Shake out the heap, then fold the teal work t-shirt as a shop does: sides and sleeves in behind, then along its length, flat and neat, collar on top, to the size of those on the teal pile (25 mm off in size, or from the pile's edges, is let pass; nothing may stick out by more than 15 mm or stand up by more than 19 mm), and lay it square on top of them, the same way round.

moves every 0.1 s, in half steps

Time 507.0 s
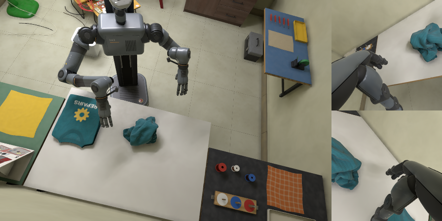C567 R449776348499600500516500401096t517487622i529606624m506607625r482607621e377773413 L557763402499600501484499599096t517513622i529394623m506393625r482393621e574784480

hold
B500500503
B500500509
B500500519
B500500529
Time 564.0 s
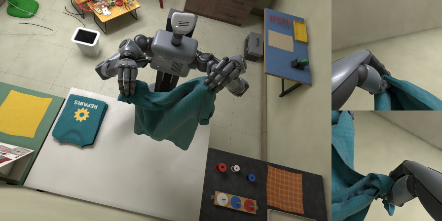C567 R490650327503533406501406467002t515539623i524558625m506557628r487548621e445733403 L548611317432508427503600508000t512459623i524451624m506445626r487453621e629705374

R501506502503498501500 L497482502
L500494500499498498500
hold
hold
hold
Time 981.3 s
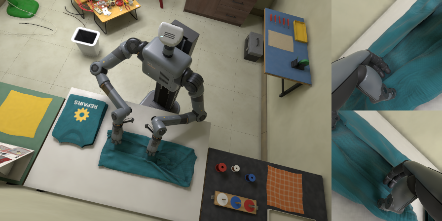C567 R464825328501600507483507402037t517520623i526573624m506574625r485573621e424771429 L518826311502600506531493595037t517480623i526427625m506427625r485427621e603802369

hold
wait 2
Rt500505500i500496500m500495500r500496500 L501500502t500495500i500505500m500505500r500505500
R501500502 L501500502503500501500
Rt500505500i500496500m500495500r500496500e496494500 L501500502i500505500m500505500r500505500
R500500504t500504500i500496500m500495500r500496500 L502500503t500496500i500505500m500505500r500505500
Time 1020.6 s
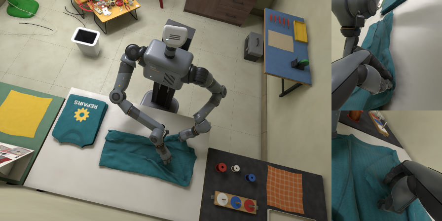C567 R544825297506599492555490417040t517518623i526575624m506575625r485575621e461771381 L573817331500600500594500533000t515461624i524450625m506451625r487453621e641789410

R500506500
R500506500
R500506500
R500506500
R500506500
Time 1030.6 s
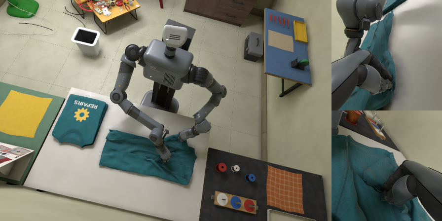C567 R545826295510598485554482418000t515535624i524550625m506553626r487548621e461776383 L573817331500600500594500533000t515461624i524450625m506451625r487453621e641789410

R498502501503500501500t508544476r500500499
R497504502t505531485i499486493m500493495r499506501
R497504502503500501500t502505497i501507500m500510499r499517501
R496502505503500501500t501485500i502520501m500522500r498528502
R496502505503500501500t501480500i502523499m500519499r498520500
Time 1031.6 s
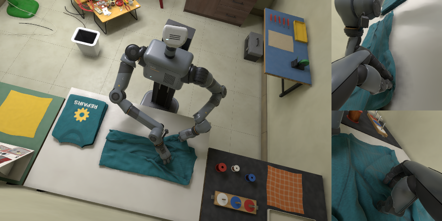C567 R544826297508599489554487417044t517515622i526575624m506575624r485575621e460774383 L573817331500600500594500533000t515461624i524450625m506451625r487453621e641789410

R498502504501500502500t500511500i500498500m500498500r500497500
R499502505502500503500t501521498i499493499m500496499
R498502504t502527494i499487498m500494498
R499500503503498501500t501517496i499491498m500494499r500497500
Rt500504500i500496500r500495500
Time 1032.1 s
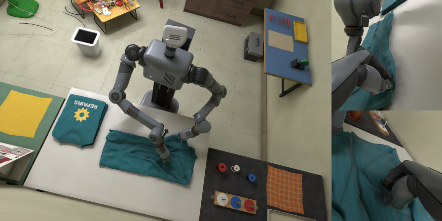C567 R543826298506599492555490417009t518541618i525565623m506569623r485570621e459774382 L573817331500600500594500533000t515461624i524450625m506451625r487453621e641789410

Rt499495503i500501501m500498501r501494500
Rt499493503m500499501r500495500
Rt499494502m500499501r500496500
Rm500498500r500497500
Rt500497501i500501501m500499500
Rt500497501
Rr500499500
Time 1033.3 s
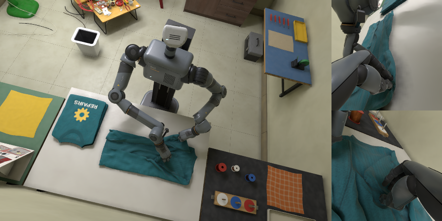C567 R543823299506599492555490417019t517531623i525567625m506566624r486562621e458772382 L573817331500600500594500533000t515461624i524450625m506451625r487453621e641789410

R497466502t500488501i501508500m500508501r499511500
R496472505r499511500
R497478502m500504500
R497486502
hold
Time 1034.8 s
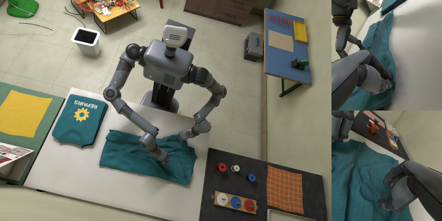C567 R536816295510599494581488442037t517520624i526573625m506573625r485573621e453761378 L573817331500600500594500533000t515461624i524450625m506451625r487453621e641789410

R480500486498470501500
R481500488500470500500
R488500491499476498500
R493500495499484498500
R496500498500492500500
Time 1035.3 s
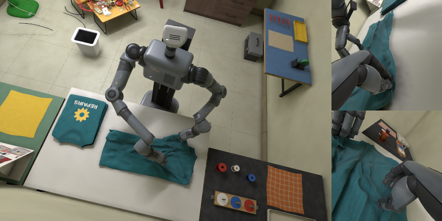C567 R532816292512599495591487461037t517520624i526573625m506573625r485573621e457760376 L573817331500600500594500533000t515461624i524450625m506451625r487453621e641789410

hold
hold
hold
R506500503501506502500t500502500i500499500m500499500r500496500
R515500505501514502500t501512498i500495499m500497499e493490500
R525500507500522500500t500503500i500498500m500497500r500499500e492488498
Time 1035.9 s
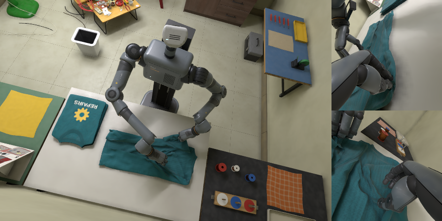C567 R534816293511599495589488457032t517523624i526571624m506572624r485571621e457759376 L573817331500600500594500533000t515461624i524450625m506451625r487453621e641789410

R528502509500528500500t500507499i500497500m500498500r500499500
R529502511500530500500t501518495i499490498m500494499
R527502510501530502500t500502500i500499500m500499500
R523504508501530502500t499492502
R520504507500530500500
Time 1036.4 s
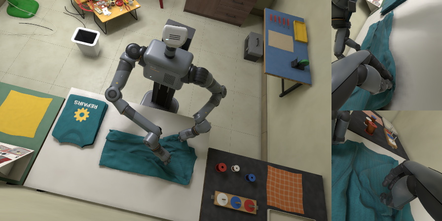C567 R541817295508599493574490434021t517531623i525567624m506569624r485570621e456759376 L573817331500600500594500533000t515461624i524450625m506451625r487453621e641789410

R515506505500530500500t500494501
R512506505500528500500
R509512504500526500500
R504518502500522500500
R503520501500514500500
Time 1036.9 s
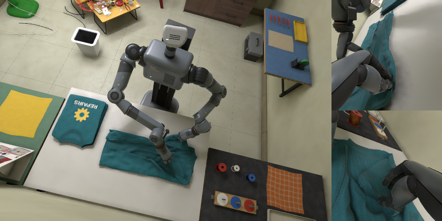C567 R544820296506599491555490417028t517525624i526569624m506569624r485570621e459766378 L573817331500600500594500533000t515461624i524450625m506451625r487453621e641789410

R501516502500508500500
R500510500
R500504500
hold
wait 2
R500502500
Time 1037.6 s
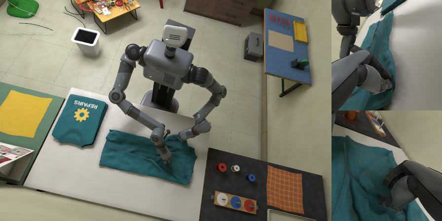C567 R544822296505599491552490415028t517525624i526569624m506569624r485570621e460768379 L573817331500600500594500533000t515461624i524450625m506451625r487453621e641789410

R500504500500502500500
R500506500
R500508500
R500508500
R501508502
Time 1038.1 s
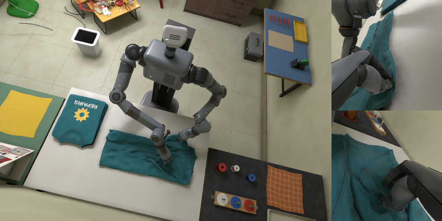C567 R544824296505599491552490415028t517525624i526569624m506569624r485570621e461769379 L573817331500600500594500533000t515461624i524450625m506451625r487453621e641789410

R501506502
R500506500
hold
hold
hold
Rt500506500i500496500m500495500r500495500
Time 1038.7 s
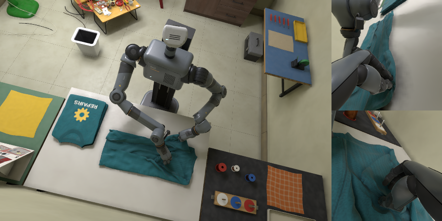C567 R544825296505599491552490415028t517525624i526569624m506569624r485570621e461770379 L573817331500600500594500533000t515461624i524450625m506451625r487453621e641789410

hold
Rt500506500i500496500m500495500r500495500
R501500497t500505500i500496500m500495500r500495500
Rt500505500i500496500m500495500r500495500
Rt500505500i500496500m500495500r500495500
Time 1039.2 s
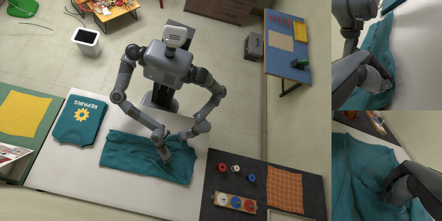C567 R544825296505599491552490415011t517534624i525562624m506560625r486561621e461770379 L573817331500600500594500533000t515461624i524450625m506451625r487453621e641789410

R502500499t500505500i500496500m500495500r500495500
Rt500505500i500496500m500495500r500495500
Rt500506500i500496500m500495500r500495500
R501500497t500506500i500495500m500495500r500495500
Rt500507500i500495500m500494500r500495500
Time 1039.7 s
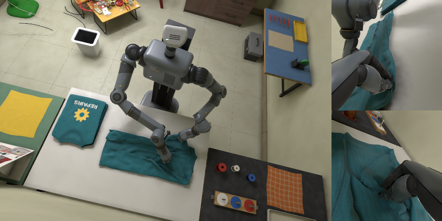C567 R545825295505599491552490415000t517540625i524557625m506554625r487554621e462769379 L573817331500600500594500533000t515461624i524450625m506451625r487453621e641789410

Rt500507499i499494500m500494499r500495500
Rt500504498i499493499m500493498r500495500
Ri499491498m500496498
Rt502523492i499489495m500492496
Rt505539484i499482491m500489494
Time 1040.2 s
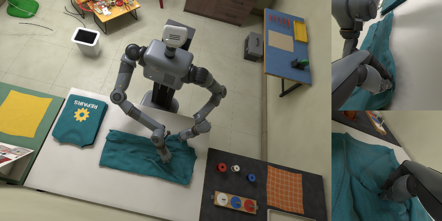C567 R545825295505599491552490415000t517539625i524554625m506553626r487547621e462769379 L573817331500600500594500533000t515461624i524450625m506451625r487453621e641789410

Rt507550473i498476486m500485491
hold
hold
Ri498474487
R501496502
R499492503
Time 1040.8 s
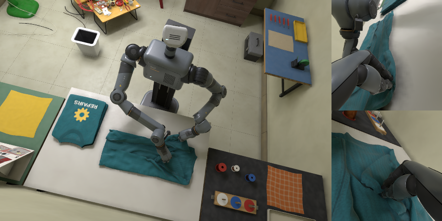C567 R545825295505599491552490415000t515542625i524554625m506555627r487547621e462769379 L573817331500600500594500533000t515461624i524450625m506451625r487453621e641789410

R499490503
R499488505
R500486507
R499488510
R501490513e488494503
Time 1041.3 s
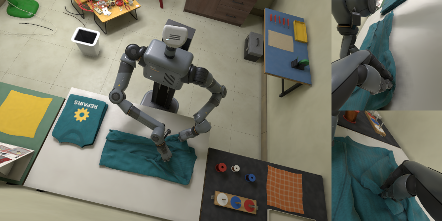C567 R545822297505599491552490415000t515542625i524554625m506555627r487547621e460769379 L573817331500600500594500533000t515461624i524450625m506451625r487453621e641789410

R500494516e488494503
R501496513
R500498512
R501498509
hold
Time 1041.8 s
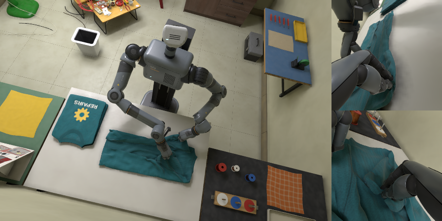C567 R545821300505599491552490415000t515542625i524554625m506555627r487547621e458768380 L573817331500600500594500533000t515461624i524450625m506451625r487453621e641788411

hold
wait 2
R504500502499502498500
R507500508
R511500512496504498500
R511500512495506496500
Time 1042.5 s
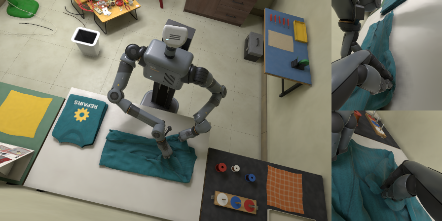C567 R546821302506599489550488414000t515542625i524554625m506555627r487547621e458770381 L573817331500600500594500533000t515461624i524450625m506451625r487453621e641788411

R511502512495508496500
R511502512496508498500
R511504512495506499500
R510508510494504497500
R508514509494504497500
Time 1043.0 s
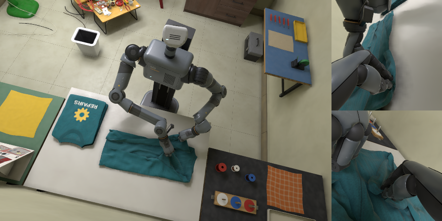C567 R549821304508599485544483412000t515542625i524554625m506555627r487547621e459775384 L573817331500600500594500533000t515461624i524450625m506451625r487453621e641789411

R507514508494504497500
R503512505
R501510502
hold
hold
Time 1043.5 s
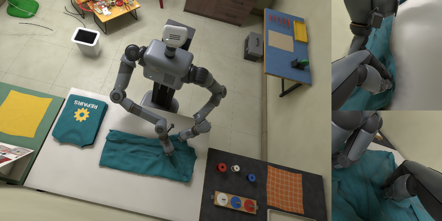C567 R550825305509598481542479412000t515542625i524554625m506555627r487547621e460778386 L573817331500600500594500533000t515461624i524450625m506451625r487453621e641788411

hold
hold
R499500498504502502500
R501500497507502505500t507538480i498480490m500487492r500504500
Rt504513494i500497497m500501497r499512501
R500500500t502488498i501513499m500513499r498521500
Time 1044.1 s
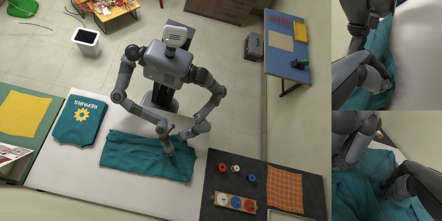C567 R551825305507599484542483411000t515542624i524555625m506556626r487552621e461777384 L573817331500600500594500533000t515461624i524450625m506451625r487453621e641788411

Rt502481499i502516500m500513499r499516500
Rt502477500i502516500m500514499r499509499
R498500501t500488500i501507500m500506499r500505500
Rt500497500i500501500m500502500
hold
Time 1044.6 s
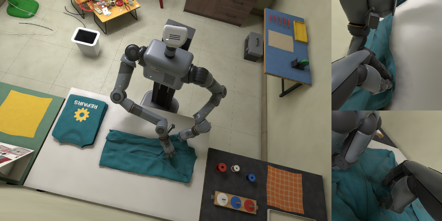C567 R550825305507599484542483411033t517522623i526572624m506571624r485569621e461777384 L573817331500600500594500533000t515461624i524450625m506451625r487453621e641788411

hold
hold
R498500501
hold
R499500503
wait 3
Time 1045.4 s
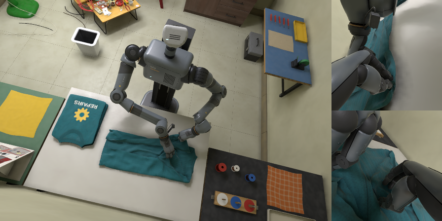C567 R550825306507599484542483411031t517523623i526571625m506571625r485570621e460777385 L573817331500600500594500533000t515461624i524450625m506451625r487453621e641788411

R499484498
R497468499
R491458501e485476490
R485452502
R470452504503502501500
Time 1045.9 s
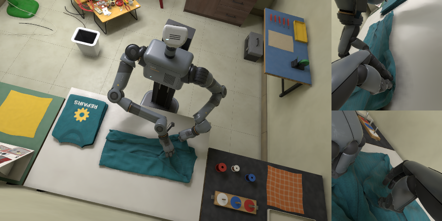C567 R547815306507599484542483411031t517523623i526571625m506571625r485570621e457773383 L573817331500600500594500533000t515461624i524450625m506451625r487453621e641788411

R457458506504504502500
R447462508504504502500
R443466510503502501500
R445470509503502501500
R447474508
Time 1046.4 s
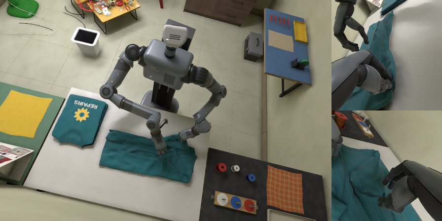C567 R533805308506599487539486409031t517523623i526571625m506571625r485570621e446768386 L573817331500600500594500533000t515461624i524450625m506451625r487453621e641788411

R447474508503502501500e458476515
R445478509505502501500
R443480510
R445482509503500501500
R456488507
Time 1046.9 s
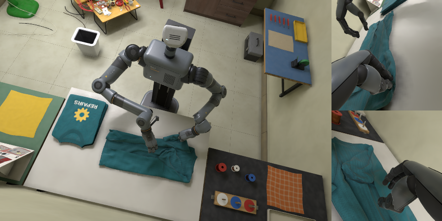C567 R518800310505599490538489408031t517523623i526571625m506571625r485570621e435763392 L573817331500600500594500533000t515461624i524450625m506451625r487453621e641789410

R469492506501502502500
R484498504
hold
hold
L497490495501496497500
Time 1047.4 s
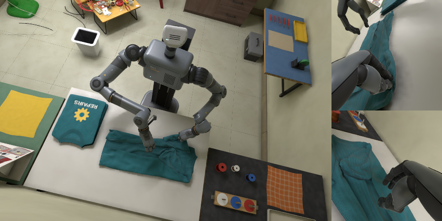C567 R515799311504599490538489408031t517523623i526571625m506571625r485570621e432762394 L573817331501600500594499534000t515461624i524450625m506451625r487453621e641789410

L494478490501492495500
L492468482503490494500
L491462475504488491500
L488462470506486490500
L488466470506484490500
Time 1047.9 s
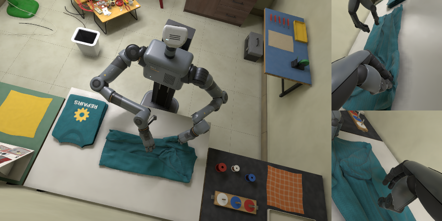C567 R515799311504599490538489408031t517523623i526571625m506571625r485570621e432762394 L571809326508600504590491543000t515461624i524450625m506451625r487453621e641788398

L488470468504484491500
R500500500 L488472468503486494500
L489474465502486496500
L489474460501484497500
L488476459501484497500
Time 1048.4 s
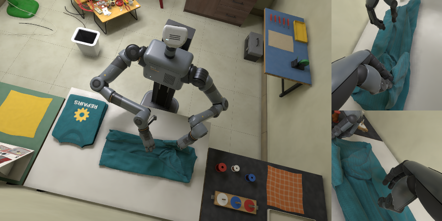C567 R515799311504599490538489408031t517523623i526571625m506571625r485570621e432762394 L568801316513599509582485555000t515461624i524450625m506451625r487453621e638785383

L488478459502484499500
L487484457500484500500
L489488456499484498500
L489494458499486498500
L489500458500486500500
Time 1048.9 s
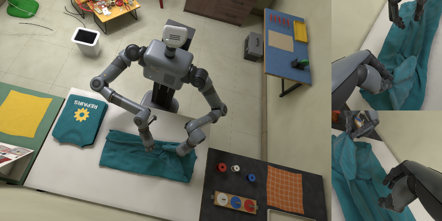C567 R515799311504599490538489408031t517523623i526571625m506571625r485570621e432762394 L564798303513599512572483567000t515461624i524450625m506451625r487453621e634783371

L491508457500486500500
L491512457500486500500
L491516457498488501500
L491520457498488501500
L490522459500486500500
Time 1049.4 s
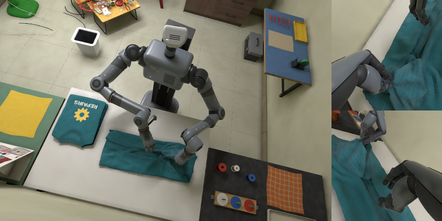C567 R515799311504599490538489408031t517523623i526571625m506571625r485570621e432762394 L562801292511598513564483575000t515461624i524450625m506451625r487453621e629783365

L491522461500488500500
L492524463500488500500
L494526466502488499500
L494528466503488498500
L495532468502488496500
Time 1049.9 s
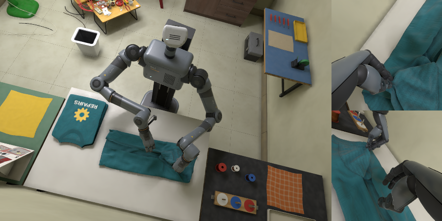C567 R515799311504599490538489408031t517523623i526571625m506571625r485570621e432762394 L560809282510598517555480581000t515460624i524450625m506451626r487453621e623783360

L496536470502488496500
L498536473503490498500
L500530479503492498500
L499522487503494498500
L500510493
